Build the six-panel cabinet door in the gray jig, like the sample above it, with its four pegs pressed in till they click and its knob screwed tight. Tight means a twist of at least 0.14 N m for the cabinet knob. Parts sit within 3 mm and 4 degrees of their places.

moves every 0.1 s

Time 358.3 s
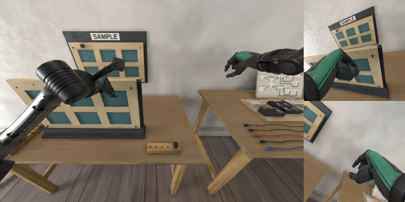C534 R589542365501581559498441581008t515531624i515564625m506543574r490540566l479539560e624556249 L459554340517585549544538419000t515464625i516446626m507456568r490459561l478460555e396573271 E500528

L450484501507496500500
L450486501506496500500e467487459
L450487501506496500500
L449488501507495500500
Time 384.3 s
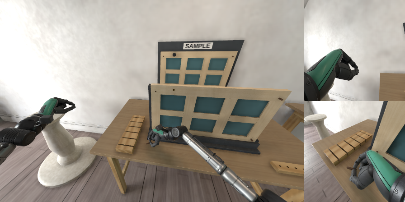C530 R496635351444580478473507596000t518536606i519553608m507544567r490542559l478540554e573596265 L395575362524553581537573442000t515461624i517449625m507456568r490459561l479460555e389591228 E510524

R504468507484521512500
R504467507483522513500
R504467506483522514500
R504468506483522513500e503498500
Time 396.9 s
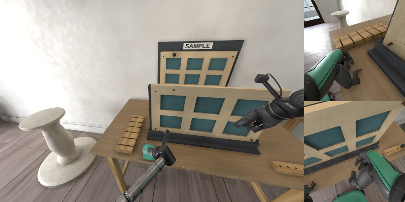C530 R587583330442580513569541560008t518530606i518563608m507543574r490540566l479539560e621570235 L498651350514586548596500471013t517473606i518434607m506457574r490460566l478461560e455613260 E510524

L501504498t501498500i500502500
L503508497499500500500r500500499
L502510497m500500497r500500497l501500498
L501510499t500501500m500500501r500501500l501500500
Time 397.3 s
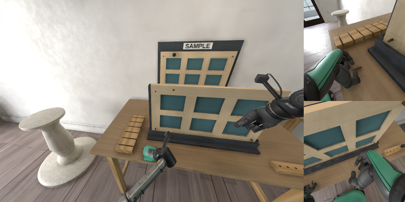C530 R587583330442580513569541560008t518530606i518563608m507543574r490540566l479539560e621570235 L499654349514587548596500471010t518471606i518435607m506457573r490460565l478461559e456613259 E510524

L500508500t500498499i500502499m500500499r500500499l501500499
Lt500499500i500501500m500500502r500500502l500500501
Li500502500m500499500r500499500
Lt500500501i500500501m500500501r500500501
hold
Lm500500501
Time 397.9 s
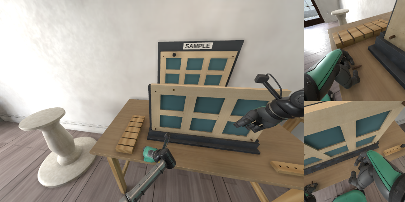C530 R587583330442580513569541560008t518530606i518563608m507543574r490540566l479539560e621570235 L499656349514587547596500471008t518470606i518436608m506457574r490460566l479461559e456613259 E510524

L500501500
hold
L500501500
L500501500
L500502499
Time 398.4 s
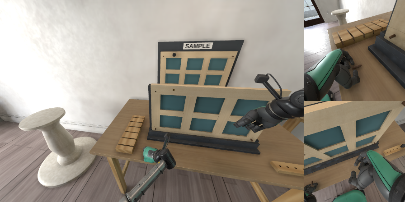C530 R587583330442580513569541560008t518530606i518563608m507543574r490540566l479539560e621570235 L499656349514587548596500471009t518470606i518436608m506457574r490460566l479461559e456613259 E510524

hold
L500502500
hold
Lt499501500
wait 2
Lt499496500i500505500
hold
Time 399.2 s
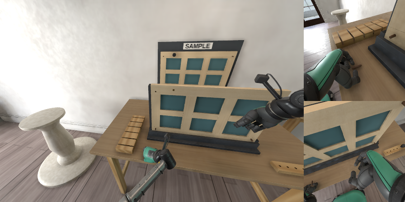C530 R587583330442580513569541560008t518530606i518563608m507543574r490540566l479539560e621570235 L499656349514587548596500471008t518470606i518437608m506457574r490460566l479461559e456613259 E510524

hold
Lt500497500i501505500
Lt500498501
L499501500t500498501i501505501
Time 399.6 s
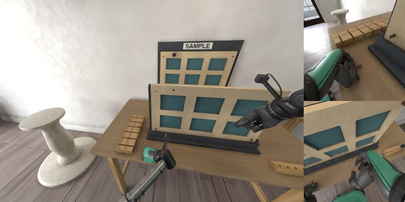C530 R587583330442580513569541560008t518530606i518563608m507543574r490540566l479539560e621570235 L499656349514587548596500471000t518465606i519443608m506457574r490460566l479461559e456613259 E510524

Lt499498500i500505500
Lt499497500i500505500
Lt500501499i500501499
Lt500498498i501502498m500500498r500500499l500500499
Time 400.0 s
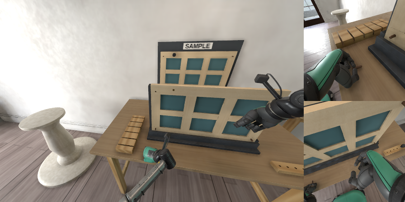C530 R587583330442580513569541560008t518530606i518563608m507543574r490540566l479539560e621570235 L499656349514587548596500471000t518465606i519447608m506457574r490460566l479461559e456613259 E510524

Lt500497498i501503498m500500497r500500497l501500497
Lm500500497
L500501500t500496499i500504499m500500497r500500497
Li500504498m500500497r500500497l501500498
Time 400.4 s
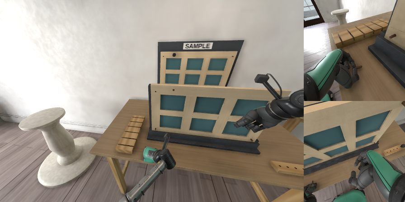C530 R587583330442580513569541560008t518530606i518563608m507543574r490540566l479539560e621570235 L499656349514587548596500471000t518465606i519447608m506456571r490460563l479461557e456613259 E510524

Lt500495499m500500497l500500498
Lt500495498i501504498m500500497r500500497l500500498
Lm500500497r500500497l500500498
hold
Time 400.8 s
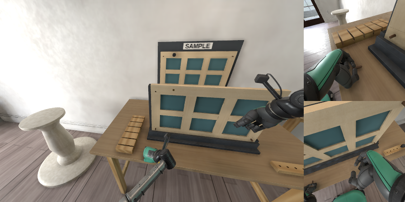C530 R587583330442580513569541560008t518530606i518563608m507543574r490540566l479539560e621570235 L499656349514587548596500471000t518464606i519447608m506456567r490460559l479461554e456613259 E510524

Lm500500497r500499498l500499498
hold
L500501500
Lm500499498r499499499l500499499
hold
hold
Lr500499499l500499499
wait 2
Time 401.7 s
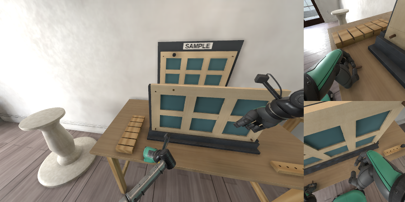C530 R587583330442580513569541560008t518530606i518563608m507543574r490540566l479539560e621570235 L499656349514587548596500471000t518464606i519447608m506455562r490458556l478458551e456613259 E510524

L500498499
L500495499
L500492500t501496499r500499500
L500490500t500498499i500503498m500500502r500499501l501501501
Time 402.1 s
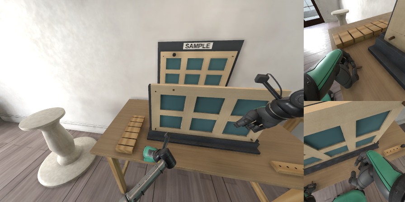C530 R587583330442580513569541560008t518530606i518563608m507543574r490540566l479539560e621570235 L499654349514587547596500471000t518464606i519447608m506455563r490457556l478458551e456613259 E510524

L500488500i500502499m500500503r500500502l501501502
L500487501m500501504r500501503l501501503
L500482501t501498499
L499476500500500499500
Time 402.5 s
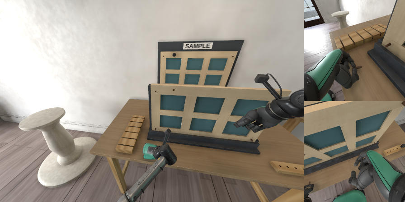C530 R587583330442580513569541560008t518530606i518563608m507543574r490540566l479539560e621570235 L499647349515587548596500471000t518464606i519447608m506456566r490458559l479459554e456613259 E510524

L493476502498502493500
L485480505496504487500e476501502
L478486508494506480500e458499507
L474488509492508474500e453498504
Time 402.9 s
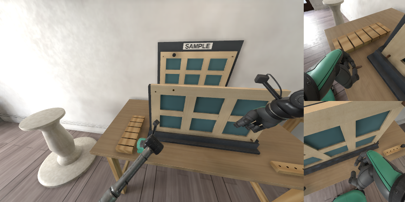C530 R587583330442580513569541560008t518530606i518563608m507543574r490540566l479539560e621570235 L493640351537584540591476465000t518464606i519447608m506456567r490458559l479459554e446613261 E510524

L477479505490508473500e467499500
L484466501489507476500t500497499i501503498e484498501
L492455497490505480500e495496509
L498449495490503483500e494491519
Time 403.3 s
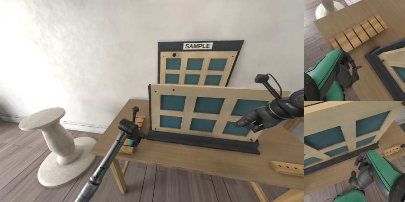C530 R587583330442580513569541560008t518530606i518563608m507543574r490540566l479539560e621570235 L488623350567570524573442464000t518464606i519447608m506456567r490458559l479459554e437612262 E510524

L502449494490502485500i500504498m500499499r500500499l500500499e499489524
L504448496490501487500t500496498m500499498e503487527
L506448498491499487500r500499498l500499498e499483531
L509449502492497485500m500500498r500499498e493478532
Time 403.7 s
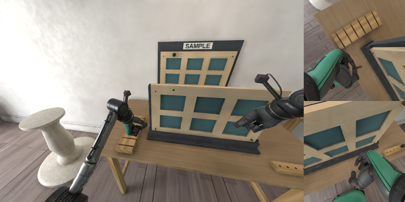C530 R587583330442580513569541560008t518530606i518563608m507543574r490540566l479539560e621570235 L491600349580557516559424473000t518464606i519447608m506455565r490458558l478459552e436606273 E510524

L511451508492495484500t501495498i501505498e492476531
L512452513493493483500i501505497m500500498r500499498l500500499e494475529
L514455518494491481500e494477525
L516458522495488480500e501480521
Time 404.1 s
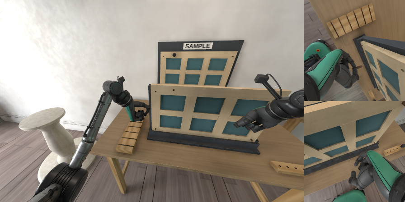C530 R587583330442580513569541560008t518530606i518563608m507543574r490540566l479539560e621570235 L497579355591536521539409487000t518464606i519447608m507455563r490457556l478459551e433596286 E510524

L518461525495487480500e514486516
L518464526496488481500
L514475525497491487500
L509486523499494493500
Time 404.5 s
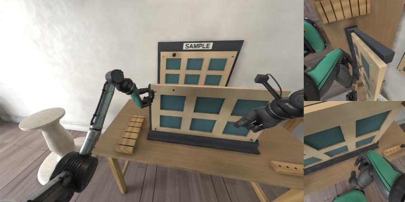C530 R587583330442580513569541560008t518530606i518563608m507543574r490540566l479539560e621570235 L504565367593517534519402497000t518464606i519447608m507455563r490457556l478459551e440590292 E510524

L504494518500497496500
L501498512
L500500506t500495498
Lt500497498i501503498m500500501r500501501l501500501
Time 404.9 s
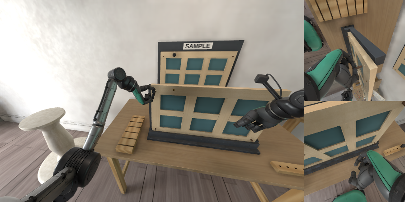C530 R587583330442580513569541560008t518530606i518563608m507543574r490540566l479539560e621570235 L505565371593515535517401497000t518465607i519447608m507455563r490457556l478459551e442588294 E510524

Lt500497499m500500503r500501503l501501502
L500499500m500500504r500501503l501501503
Lr500501503
hold
L500500500
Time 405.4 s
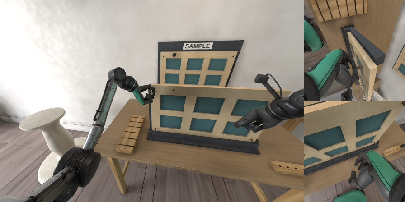C530 R587583330442580513569541560008t518530606i518563608m507543574r490540566l479539560e621570235 L505564371592515535517401497000t518464607i519447608m507455567r490458560l479460554e442588294 E510524

L501501502498501501500e497496503
L501502503496502501500m500501501l500500501e495492506
L500502502
L500501501e494496502
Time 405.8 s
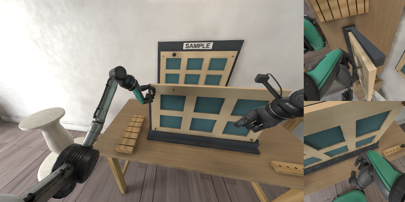C530 R587583330442580513569541560008t518530606i518563608m507543574r490540566l479539560e621570234 L505565372593517533518402500000t518464607i519447608m507456567r490459560l479460555e441585296 E510524

L500500500499500500500
hold
hold
hold
hold
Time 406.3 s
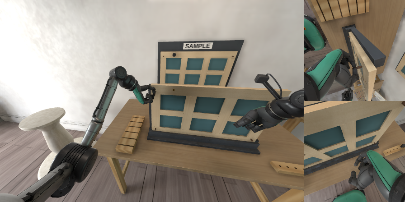C530 R587583330442580513569541560008t518530606i518563608m507543574r490540566l479539560e621570235 L505565372593517533518402501000t518464607i519447608m507456568r490459560l478460555e440585296 E510524

L500499501501501500500
L501499503501502500500
L501500504
L501500503
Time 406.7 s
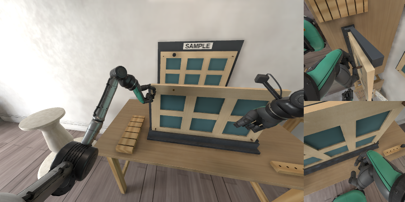C530 R587583330442580513569541560008t518530606i518563608m507543574r490540566l479539560e621570235 L506565373593517531518402500000t518464607i519447608m507456568r490459560l478460555e440584297 E510524

L500499504
L500499504
L501499505
L501499505
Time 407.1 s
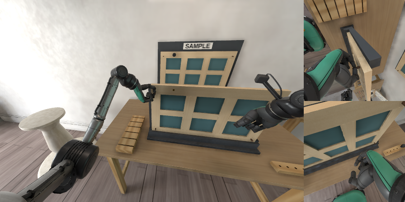C530 R587583330442580513569541560008t518530606i518563608m507543574r490540566l479539560e621570235 L506565376593517531518402500000t518464607i519447608m507456568r490459560l478460555e441583297 E510524

L501500505
L500500503
hold
hold
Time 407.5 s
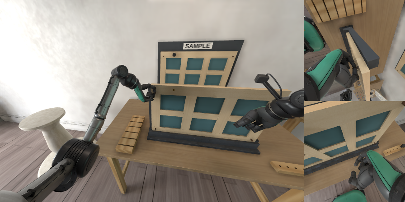C530 R587583330442580513569541560008t518530606i518563608m507543574r490540566l479539560e621570235 L506565377593517531518402500000t518464607i519447608m507456568r490459560l478460555e441582298 E510524

hold
hold
L500500501
L500499502
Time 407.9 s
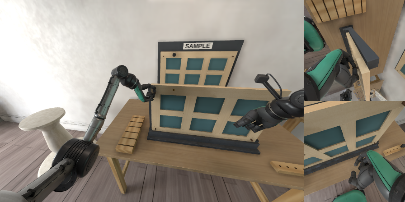C530 R587583330442580513569541560008t518530606i518563608m507543574r490540566l479539560e621570235 L506565377593517531518402500000t518464607i519447608m507456568r490459560l478460555e441582298 E510524

L500499502
L500499502
hold
hold
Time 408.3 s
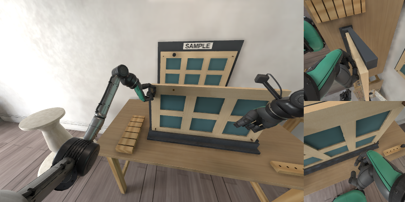C530 R587583330442580513569541560008t518530606i518563608m507543574r490540566l479539560e621570235 L506565378593517531518402500000t518464607i519447608m507456568r490459560l478460555e441581298 E510524

Li500502499
Lt500499499i500501499
Lt500501500i500499500
hold
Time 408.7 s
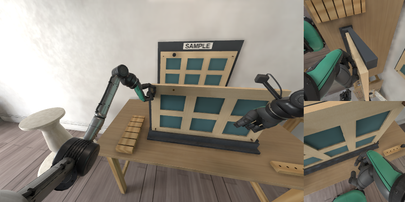C530 R587583330442580513569541560008t518530606i518563608m507543574r490540566l479539560e621570235 L506565378593517531518402500000t518465607i519446608m507456568r490459560l478460555e441581298 E510524

Lt500502500i500498500
Lt500503500i500496500m500500501r500500501
Lt500508500i499489500m500500503r500500502l500500502
L500500500m500500505
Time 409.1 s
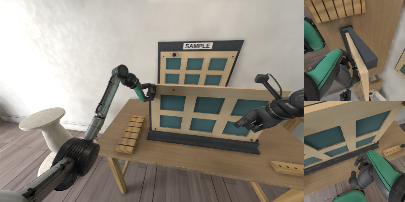C530 R587583330442580513569541560008t518530606i518563608m507543574r490540566l479539560e621570235 L506565378593517531518402500008t518470606i519439608m507457570r490459562l478460556e441581298 E510524

Lt500503500i499493499r500500502
Li499498499m500500503r500500502l500500502
hold
Lm500500501r499500502
Ll500501501
Lr500501501
Lr500501501l501501501
hold
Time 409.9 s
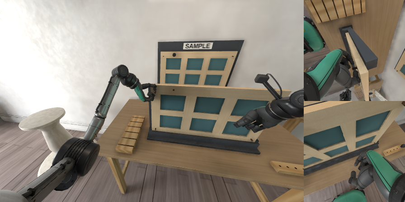C530 R587583330442580513569541560008t518530606i518563608m507543574r490540566l479539560e621570235 L506565378593517531518402500011t518471607i518435607m507457574r490460565l478461559e441581298 E510524

L499500497
L497500492r500500501
L495499488
L494499484
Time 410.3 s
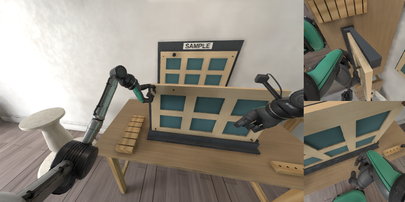C530 R587583330442580513569541560008t518530606i518563608m507543574r490540566l479539560e621570235 L505565374593517532518402500011t518471607i518435607m507457574r490460566l479461560e440583297 E510524

L494499481499500501500
L495497478
L495493472500500500500
L494489464
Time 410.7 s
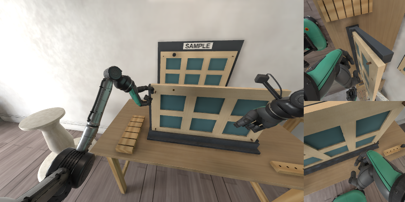C530 R587583330442580513569541560008t518530606i518563608m507543574r490540566l479539560e621570234 L502563363593517532518402501011t518471607i518435607m507457574r490460566l479461560e437588294 E510524

L494489467
L496492477
L498496488
hold
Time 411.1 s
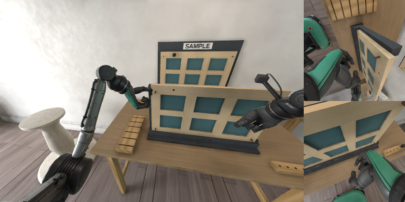C530 R587583330442580513569541560008t518530606i518563608m507543574r490540566l479539560e621570235 L501560354593517532518402500011t518471606i518435607m507457574r490460566l479461560e436591291 E510524

hold
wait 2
Lt500502502i499498504
Lt500509511i498488513
Lt501524517i497473517
